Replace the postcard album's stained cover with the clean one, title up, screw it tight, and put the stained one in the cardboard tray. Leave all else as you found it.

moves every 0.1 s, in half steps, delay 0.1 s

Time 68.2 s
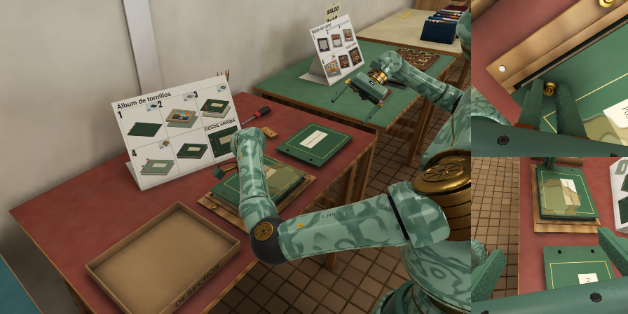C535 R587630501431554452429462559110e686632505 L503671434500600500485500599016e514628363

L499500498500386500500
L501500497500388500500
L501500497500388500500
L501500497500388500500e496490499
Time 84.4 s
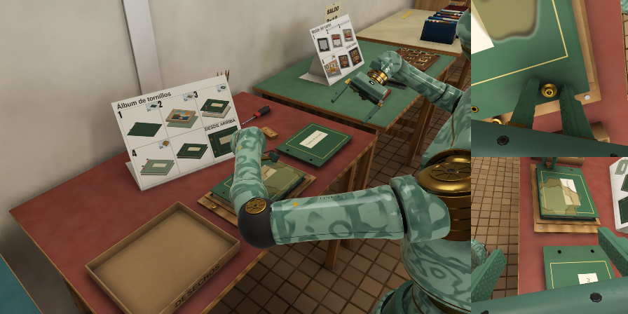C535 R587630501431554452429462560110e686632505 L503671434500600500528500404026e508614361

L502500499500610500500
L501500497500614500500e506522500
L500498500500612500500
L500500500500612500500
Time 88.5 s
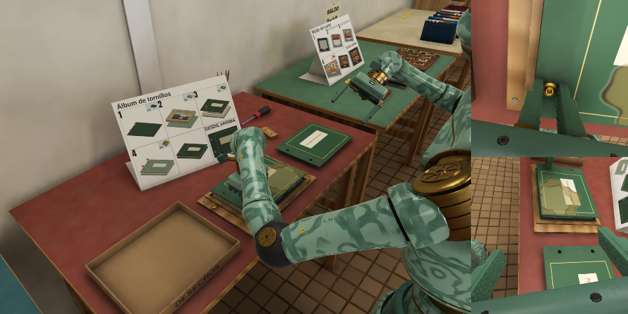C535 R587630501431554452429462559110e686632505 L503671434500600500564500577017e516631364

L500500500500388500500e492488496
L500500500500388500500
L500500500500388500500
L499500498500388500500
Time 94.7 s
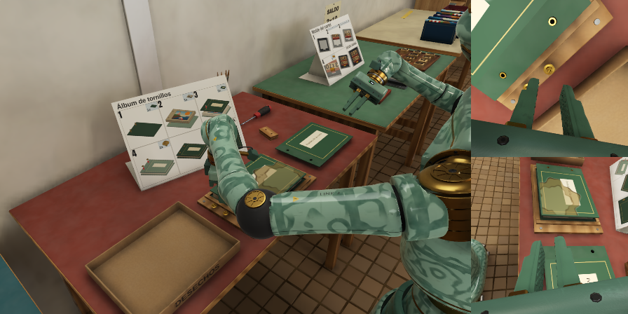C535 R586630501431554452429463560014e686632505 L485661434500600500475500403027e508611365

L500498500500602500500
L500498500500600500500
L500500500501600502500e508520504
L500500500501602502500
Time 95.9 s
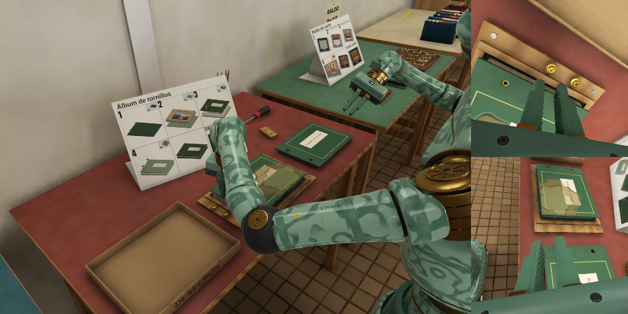C535 R587630501431554452429463560014e686632505 L488661433491599505408490539014e510620361

L538496494517512528500
L538496494517512528500e510528459
L538496494517512528500
L538496494517510528500
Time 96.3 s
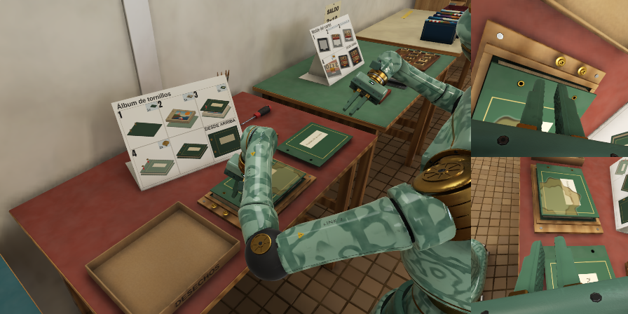C535 R587630501431554452429463560014e686632505 L496661432472594519416466543014e511625351

L538494494517512528500
L539494496517512528500
L541494496517512528500
L540494494517512528500
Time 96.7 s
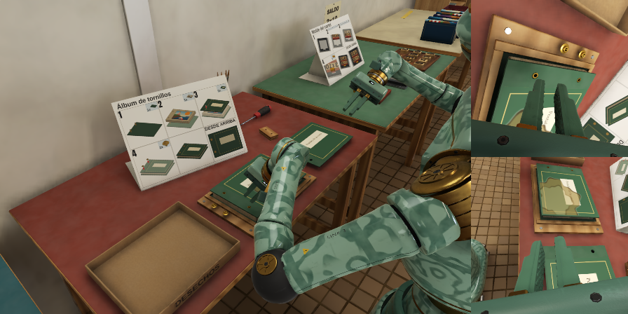C535 R587630501431554452429463560014e686632505 L504659431455583534430444544014e514630343

L538492494517510528500
L538492494517510526500
L532494496513510521500
L522496497509506516500
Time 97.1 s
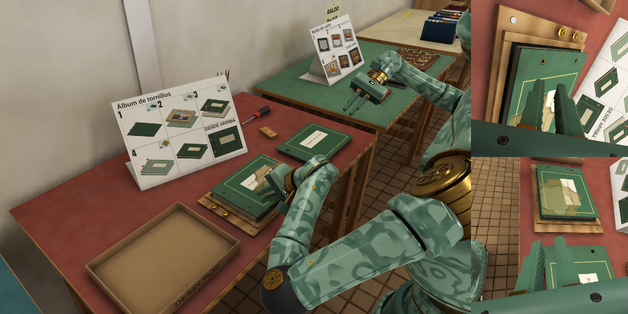C535 R587630501431554452429463560014e686632505 L513658430443567547447426541014e518634338

L512496498505504509500
hold
hold
hold
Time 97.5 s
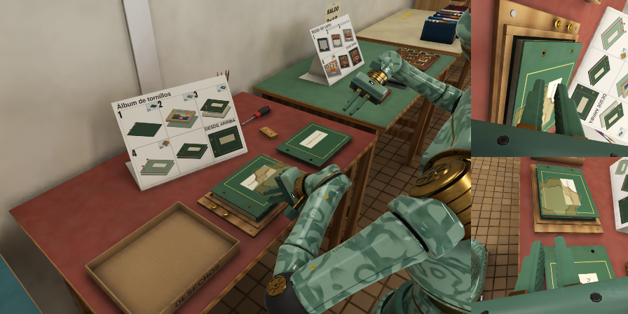C535 R587630501431554452429463560014e686632505 L516657430440560552454420540014e519636336

hold
hold
R499498498 L500502500
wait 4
R499496496498500501500
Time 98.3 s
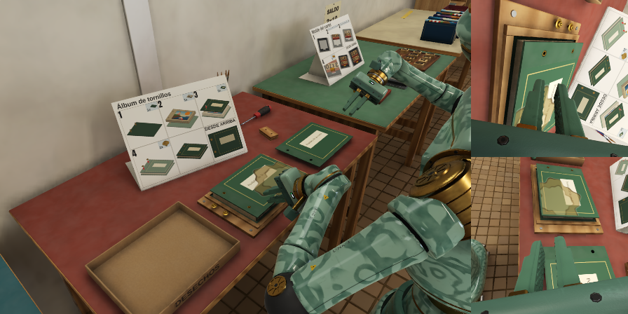C535 R586630500431554452429463560014e686632505 L516658430440561552454420540014e519636336

R493492490495502504500e503496501
R486486483491504505500e505490503
R481482479485504507500e506488505
R477476474477506507500e506486506
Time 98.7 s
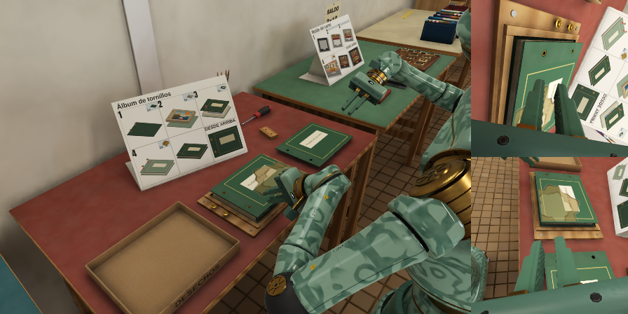C535 R584628498429550450431464563014e686631505 L516658430440560552454420539014e519636336

R473470468471508507500e509484508
R471464467465512509500e509482508 L500498500
R471460467459514509500e511480507
R470458472449518505500e513478507
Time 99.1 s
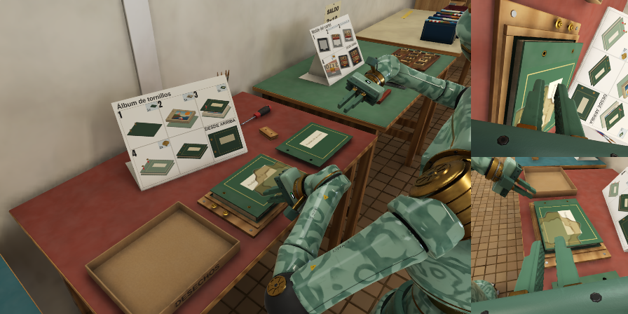C535 R578621491423534446437476574014e687627507 L516658430440561552454420540014e519636336

R471458480442522501500e513474507
R470462492435528499500e514474506
R473468506427532495500e516472505
R475480522424538490500e520470504
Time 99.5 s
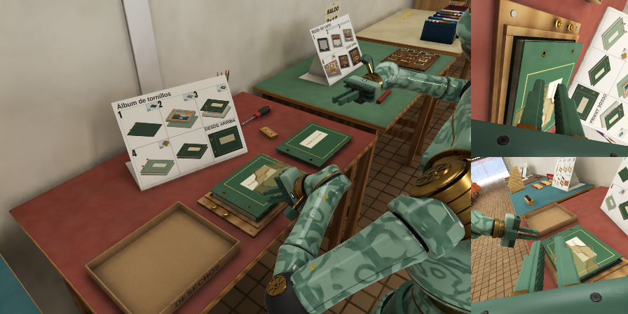C535 R572613488414511450451512586014e689622509 L516658430440561552454420540014e519636336

R478494538421542487500e518470503
R486512555419548483500e515472502
R494534569420552479500e519472500
R507554577421556476500e521472500
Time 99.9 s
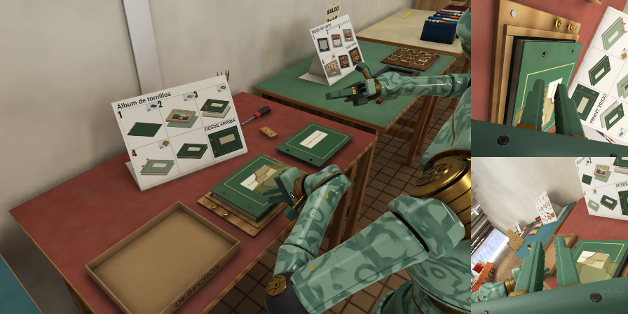C535 R568613497403499476481565574014e693616509 L516658430440561552454420540014e519636336

R521572581425560475500e523470499
R538590581430562471500e520472498
R555596575437562471500e520472496
R569600567445560471500e520474496
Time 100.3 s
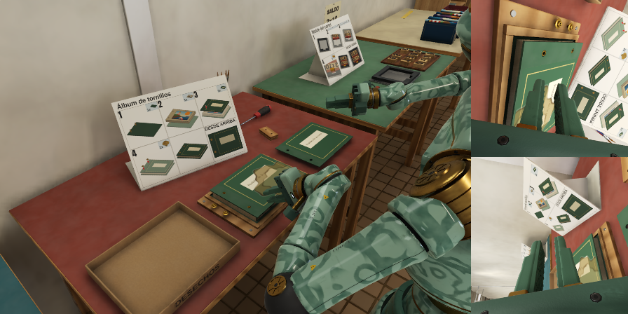C535 R572630514402516515520594528014e697610509 L516658430440560552454420539014e519636336

R578598555453558471500e518476497
R583592544460554473500e515482495
R583580533467550475500e513482496
R580568523474544477500
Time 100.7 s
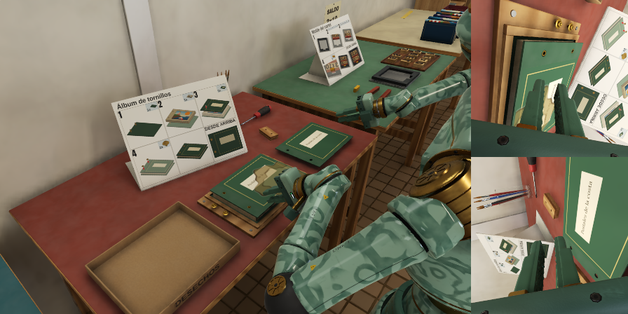C535 R588650525420544542541590484014e701605508 L516658430440561552454420539014e519636336

R572554515481536479500
R557542508485526484500
R539528505490518488500
R524514503496510493500
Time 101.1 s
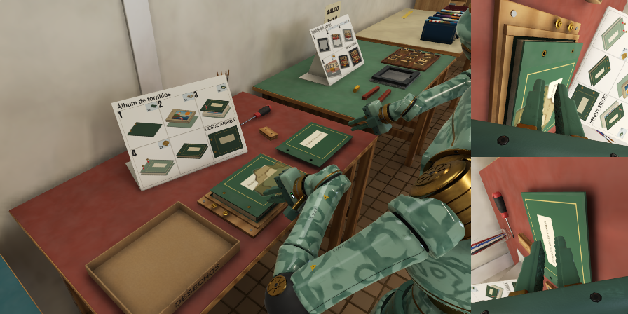C535 R602661528438559551546580462014e703602507 L516658430440561552454420540014e519636336

hold
R502500499499502498500
hold
R500498500500500500500
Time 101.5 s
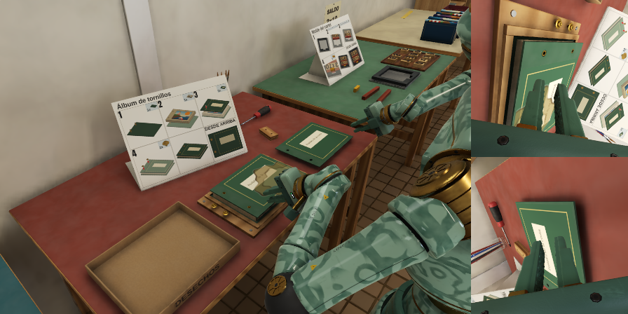C535 R604662529441562552546579459014e704602507 L516658430440561552454420540014e519636336

R499500498501500502500 L502500499501500502500
R495504491504500505500 L506504505504500505500
R488510481509500510500 L512508511509498510500
R479516465515498516500 L522516518516498518500
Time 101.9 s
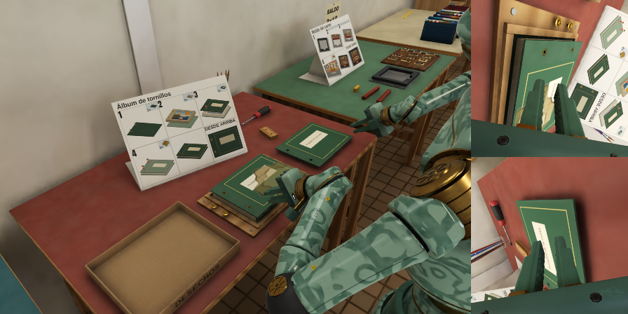C535 R603662528440559554544581461014e703603507 L517658431438558553456418538014e520636336

R469520449522498523500 L530520524520500525500
R465524442523498528500e468574497 L535524527523500528500
R463524442523498528500 L538524528525500528500
R464524452522500525500 L538524528525500528500
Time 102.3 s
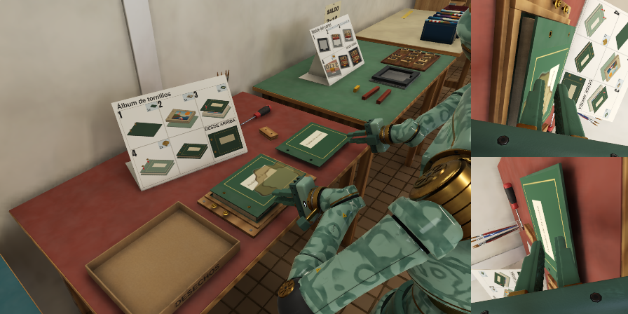C535 R596667517431539560530592474014e699615507 L523663436429537560472407524014e525644339

R468526464519500519500 L536524529525500528500
R473526479512498513500 L530524528523500526500
R476524491507498508500 L522524529520502523500
R481518500504500505500 L513522527514502519500e514512531
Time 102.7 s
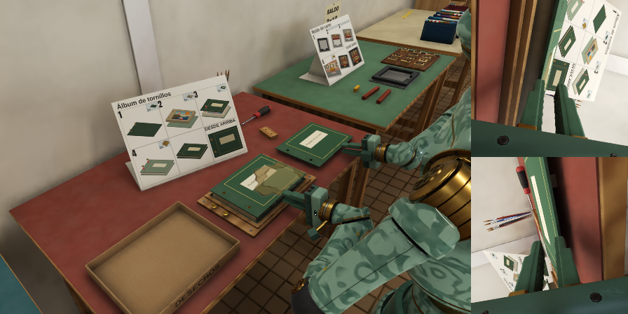C535 R590673511427523564518597485014e692630503 L530669442424512564491401507014e533652345

R485510505 L503518524510500514500e507506529
R488504510501500502500 L495510518507500508500e504504520
R490504509 L492506515e500500513
R492502507 L489502512
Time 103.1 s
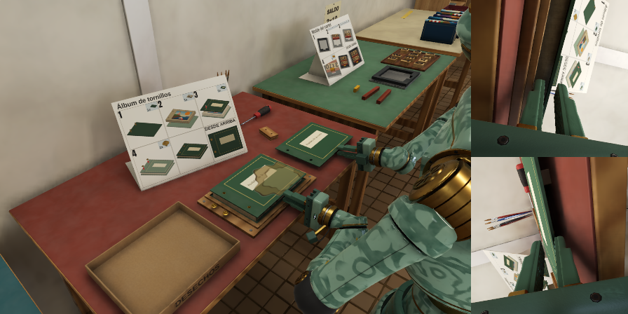C535 R587675513426521564515598486014e689634503 L530672447424500565500400500014e535655351

R495500504 L488500508500500500500
L491498505
L495498504
hold
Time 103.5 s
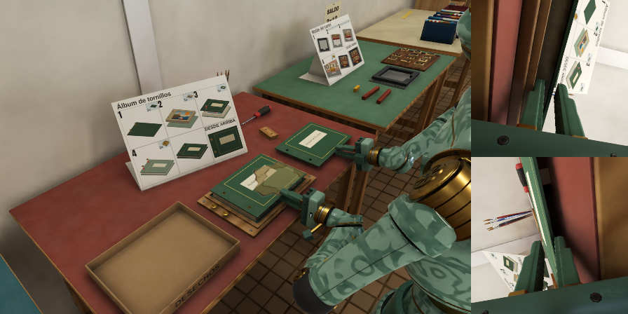C535 R586675513426521564515598486014e688634503 L528672449424500565500400500014e534654353

hold
R500500500500500500486 L498500501500500500486
hold
L498502501500500500500
hold
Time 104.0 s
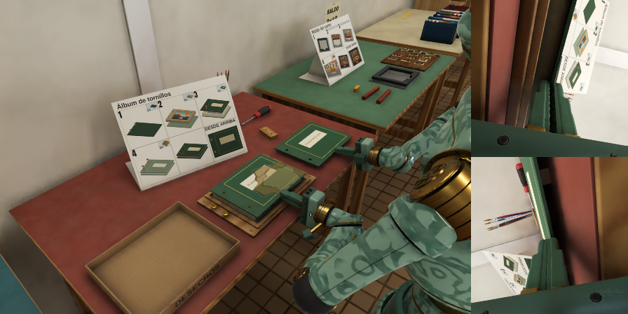C535 R586675513426521564515598486000e688634503 L528672449424500565500400500004e534654353

R500498500502500499500
R500496500503500503500 L498500501
R500492500506500506500 L498496501500500500500
R500480500510500512500 L498486501501500502500
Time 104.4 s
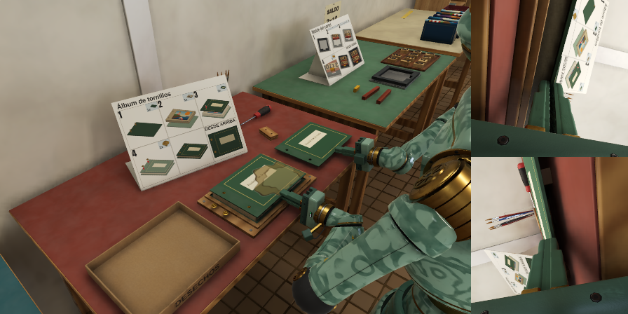C535 R586675513426519565514598488000e688634502 L528672449424500565500400500003e534654353

R499470498513500515500 L498474501503500503500
R499462498516500518500 L500462500
R500458500516500518500 L500460500503500503500
R500466500512500513500 L500468500503500503500
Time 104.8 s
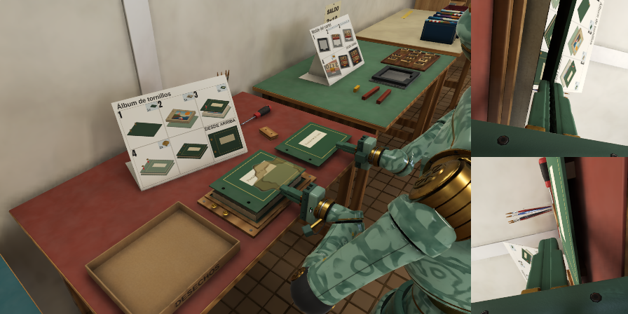C535 R586668513425504566503600497000e688635501 L528666449424499565501400499003e533653352

R500478500507500508500 L500478500
hold
hold
R501498497503500501514
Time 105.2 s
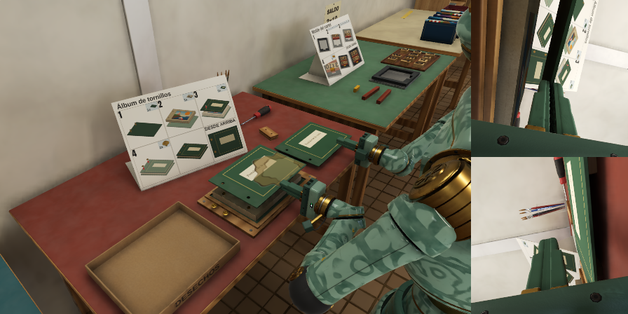C535 R586664513425497566498600502000e688635501 L528663449424497565502400498003e533653352

R505496496500500500500
R511494495
R518490498494500494500
R525490507490500486500
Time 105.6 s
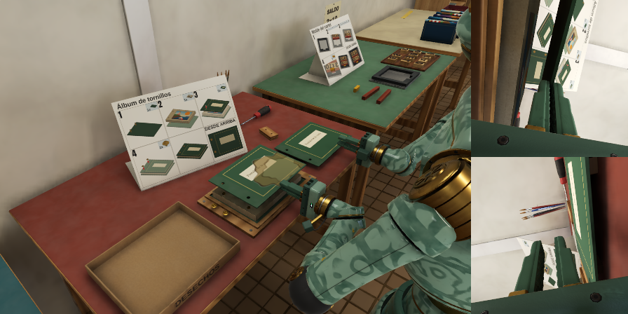C535 R587664513425498566498600501014e689635501 L528663449424497565502400498003e533653352

R527492521483500478500
R527496533477500474500
R528498537475502472500
R528498537474502470500
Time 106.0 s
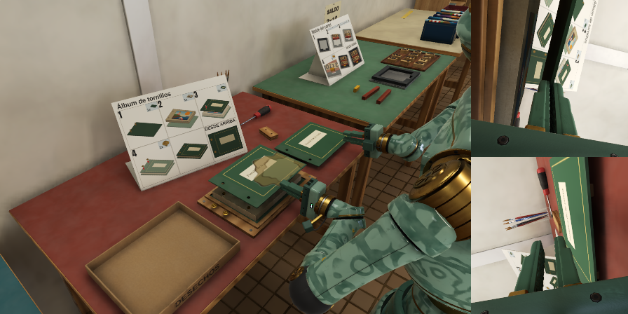C535 R593662518426519565515598487014e695625504 L528663449424497565502400498003e533653352

R528496537474500470500
R530496537474500470500
R530498535475502472500
R528498531475502474500
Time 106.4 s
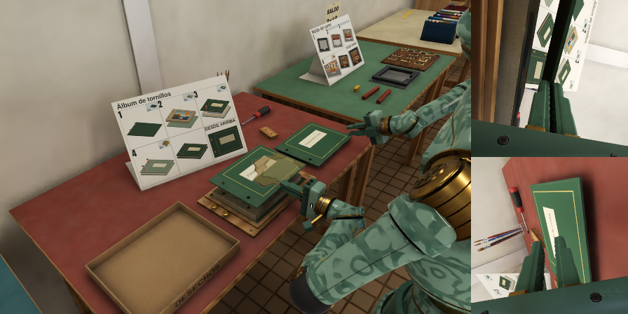C535 R599662525433546558535589470014e701610507 L528663449424497565502400498003e533653352

R522496523481500479500
R515496514488500487500
R508500506494500494500
R503500503
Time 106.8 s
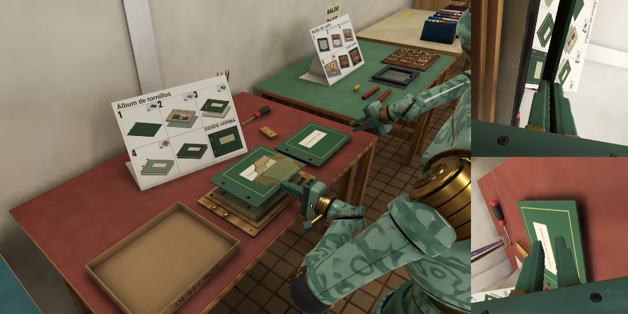C535 R603662530440561552546579460014e703603507 L528663449424497565502400498003e533653352

hold
hold
R495502491503500503500
R487508479509500510500
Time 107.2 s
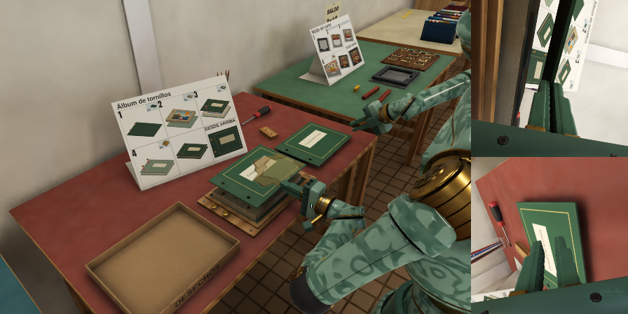C535 R603662530440561552546579460014e703603507 L528663449424497565502400498003e533653352

R478516463515500516500
R472522450520498523500e473554502
R468524443523498528500
R465524442525498528500
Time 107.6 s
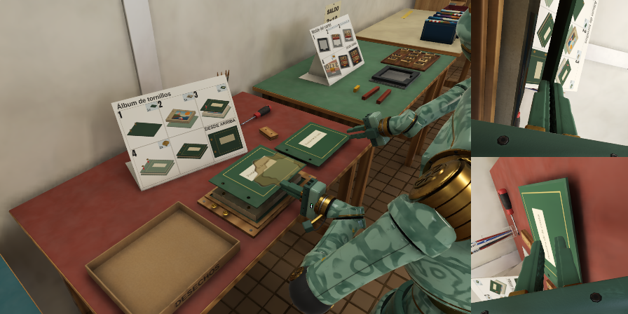C535 R598665522433546558535589470014e700610508 L528663449424497565502400498003e533653352

R466526450522500525500
R469526461517500520500 L501498497503500501500
R472526477513498515500
R476524489509498510500 L500498500501500502500
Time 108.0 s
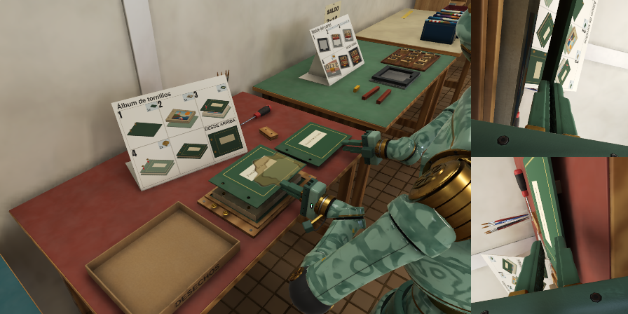C535 R591671512427526563520597483014e693627505 L528663449424497565502400498003e533653352

R480518498504500505500
R485510505501500504500
R486504509
R490502509
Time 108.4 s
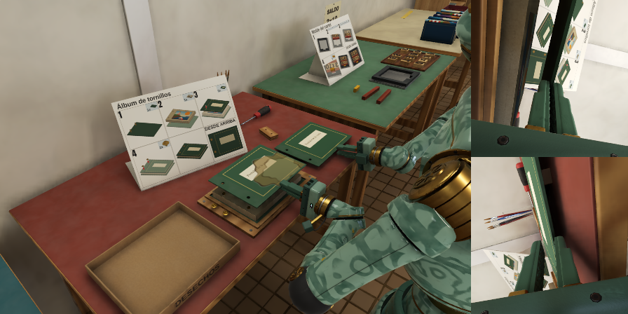C535 R587675513426521564515598486014e689633503 L528663449424497565503400498003e533653352

R494502506
R495502504
hold
hold
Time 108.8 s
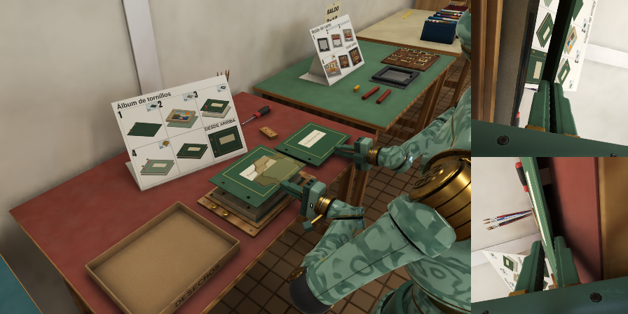C535 R585675514426521564515598486014e688634503 L528663449424497565503400498003e533653352

R501498502502500499486
hold
R502498499500500500500
hold
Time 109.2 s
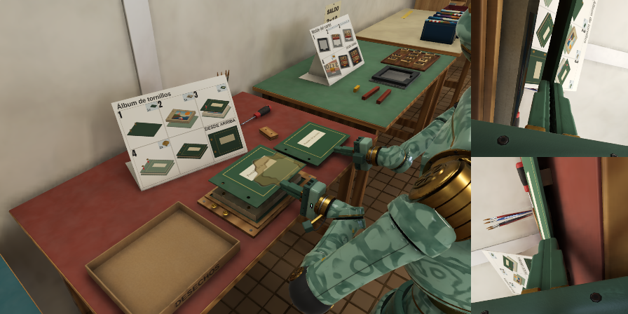C535 R585675514426520564516598487000e688634503 L528663449424497565502400498003e533653352

hold
R500496500503500501500
R500492500506500505500
R499482498510500512500
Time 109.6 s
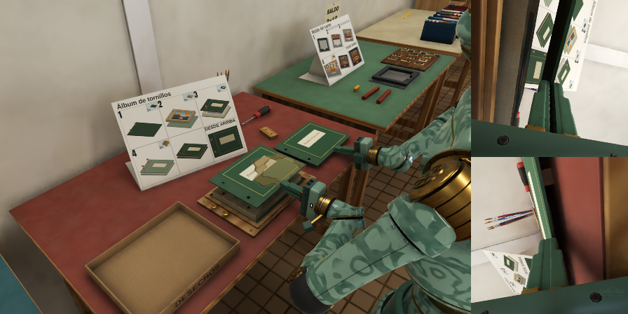C535 R585675514426519564515598488000e688634503 L528663449424497565502400498003e533653352

R499472498514500517500
R499462498514500519500
R500458500516500518500e498498501
R500466500513500515500
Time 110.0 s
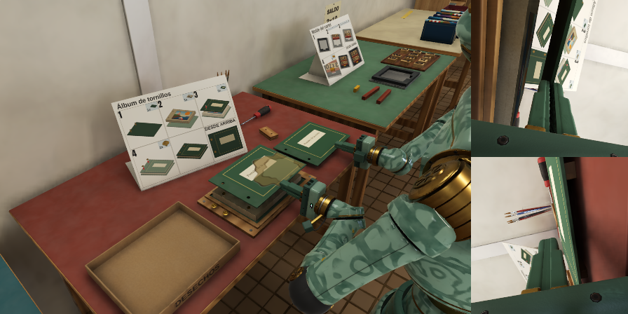C535 R585668514424505565503600497000e688635502 L528663449424497565503400498003e533653352

R500478500507500510500
R501488497
R499494498503500501500
R500498500
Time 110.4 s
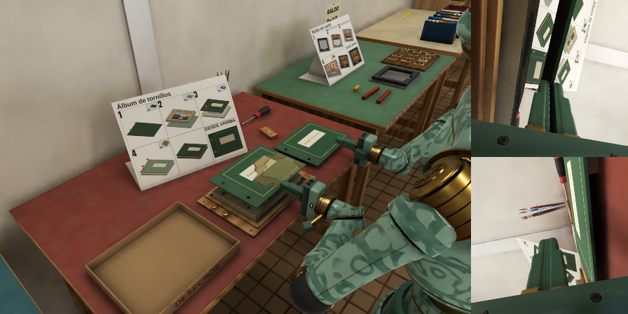C535 R585664514424497565497600502000e688635502 L528663449424497565502400498003e533652352

hold
R502500499500500500514
R505496496
R511492495497500499500
